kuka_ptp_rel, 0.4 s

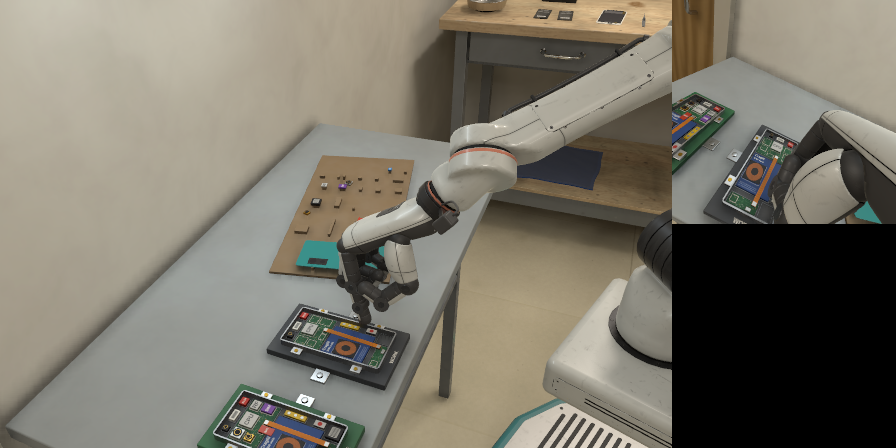R joints -52 -11 125 -29 34 45, 378 409 60, -8 23 -97, 95 32 0, 0, tips 40 70 119, 24 73 178, 8 62 111, -15 58 104, -33 55 99. Torso joints 345. Base. Camera -74 927 706, 58 -58 -57, -74 -67 -5

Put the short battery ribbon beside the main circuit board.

PTP_REL {A1 1.11, A2 -0.22, A3 0.15, A4 1.38, A5 -0.32, A6 -1.92}
SET_thumb({thumb_x -1.6, thumb_y -1.3, thumb_z -1.9})
SET_index({index_x -0.5, index_y 0.0, index_z -0.3})
SET_middle({middle_x 0.0, middle_y 0.3, middle_z -1.6})
SET_little({little_x 0.5, little_y 0.1, little_z -4.3})
